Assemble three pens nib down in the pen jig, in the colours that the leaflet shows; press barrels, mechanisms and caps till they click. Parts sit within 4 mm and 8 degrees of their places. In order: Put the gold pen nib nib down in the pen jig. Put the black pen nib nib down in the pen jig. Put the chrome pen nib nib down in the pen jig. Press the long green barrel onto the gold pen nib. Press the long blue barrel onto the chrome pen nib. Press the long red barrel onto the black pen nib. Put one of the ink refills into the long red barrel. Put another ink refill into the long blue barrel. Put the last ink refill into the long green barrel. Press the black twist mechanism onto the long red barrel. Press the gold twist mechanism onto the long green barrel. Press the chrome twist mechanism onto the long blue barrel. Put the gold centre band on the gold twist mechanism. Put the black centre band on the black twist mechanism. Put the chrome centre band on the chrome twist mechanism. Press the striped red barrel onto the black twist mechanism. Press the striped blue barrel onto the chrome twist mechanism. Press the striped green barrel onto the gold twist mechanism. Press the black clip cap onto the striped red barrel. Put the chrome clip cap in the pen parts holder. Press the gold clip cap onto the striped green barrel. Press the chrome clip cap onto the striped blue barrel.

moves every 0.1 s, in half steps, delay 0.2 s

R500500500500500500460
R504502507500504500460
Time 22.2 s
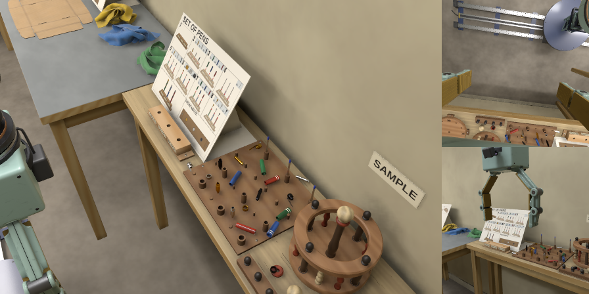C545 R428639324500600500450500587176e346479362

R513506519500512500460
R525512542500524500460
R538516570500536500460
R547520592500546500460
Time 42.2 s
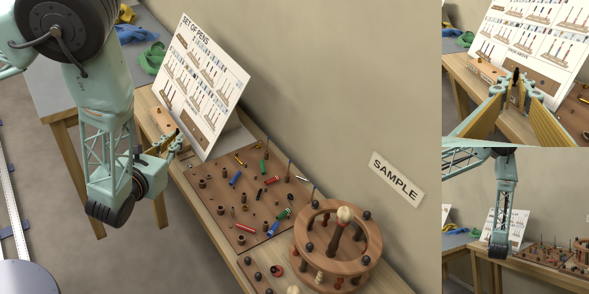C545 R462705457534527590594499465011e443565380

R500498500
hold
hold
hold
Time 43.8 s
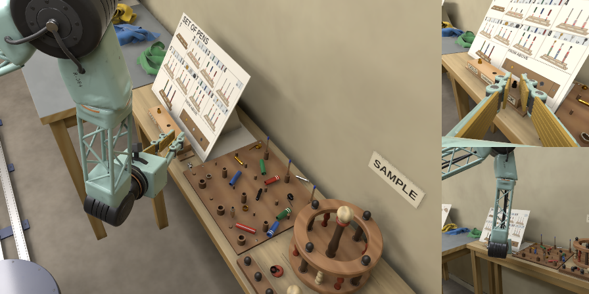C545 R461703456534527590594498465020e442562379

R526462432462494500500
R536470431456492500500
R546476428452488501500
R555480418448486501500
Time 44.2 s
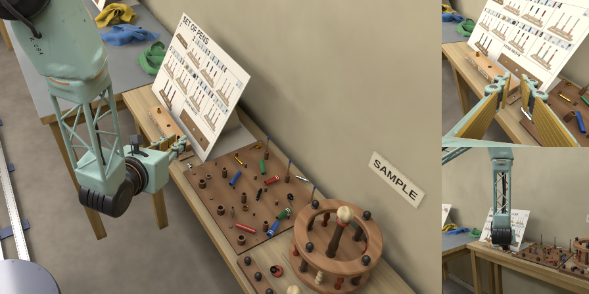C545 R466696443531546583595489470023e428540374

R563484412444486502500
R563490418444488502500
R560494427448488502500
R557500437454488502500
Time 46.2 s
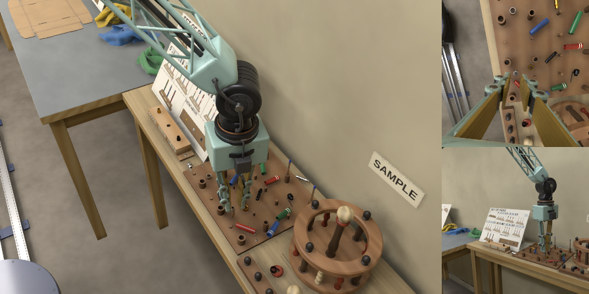C545 R504696394500600501597500525023e420528391

R500530500
R500538500
R500532500
R500524500
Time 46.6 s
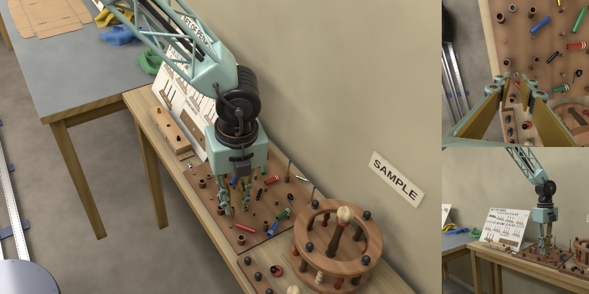C545 R504701394500600500597500525023e422531391

R500516500
hold
hold
hold
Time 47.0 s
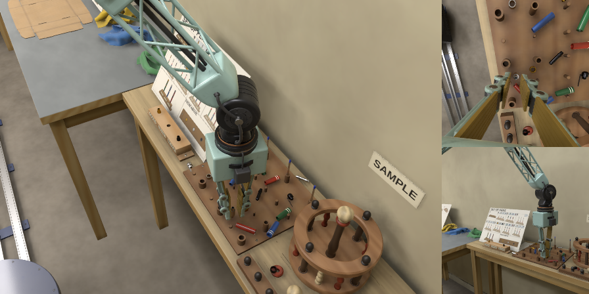C545 R504704394500600500597500525023e424533391

R500500500500500500477
hold
hold
hold
hold
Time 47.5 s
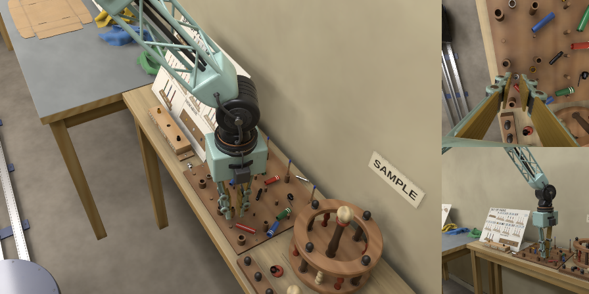C545 R504704394500600500597500525012e424533391

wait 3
R500492500
R500480500
R500462500
R496448506500496500500
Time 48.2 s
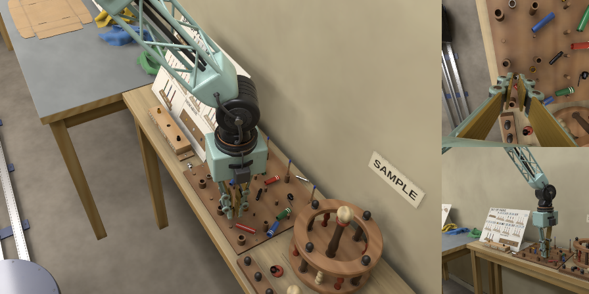C545 R504703394500600500597500525011e423532391

R480440534499480503500
R461440568499460503500
R447450595499450503500
R442462604499448503500
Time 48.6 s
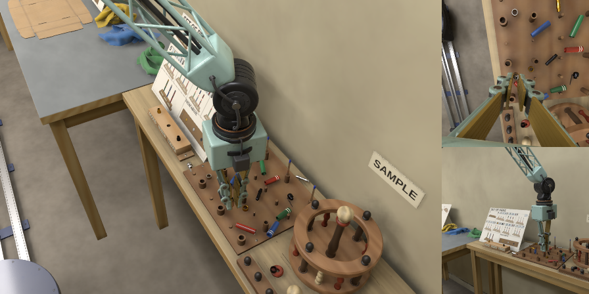C545 R502692398501600500594499535011e416523395

R439476609501448502500
R438484611501448504500
R438490611503448503500
R438496611501450504500
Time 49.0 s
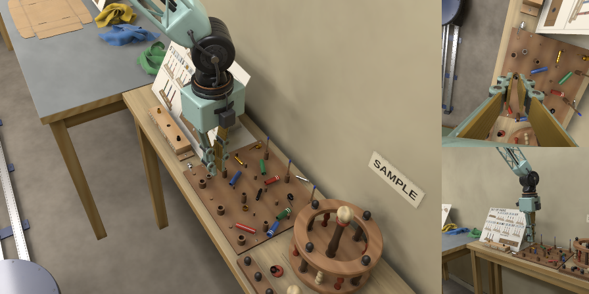C545 R489685420501600499574500568011e406515409

R438500611503450503500
R436504612503450503500
R436510612503450503500
R436518612503448503500
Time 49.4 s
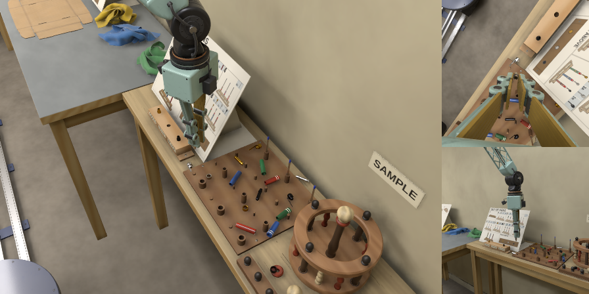C545 R476684444501600499543501590011e399512423

R439526609503446503500
R442532604503448503500
R451538588503454503500
R463540565503462501500
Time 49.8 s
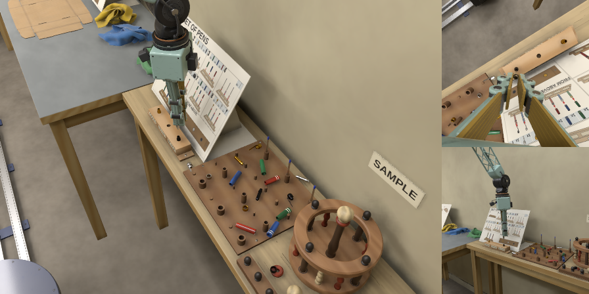C545 R463688467501600499506501600011e394513437

R480532534504478501500
R494522513504492501500
R500510500
hold
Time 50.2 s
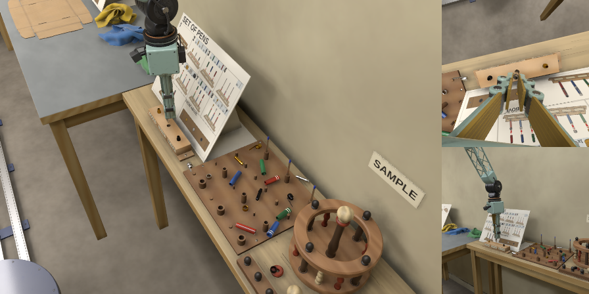C545 R456695479501600499483501599011e394517444

hold
hold
R500512500
R500526500
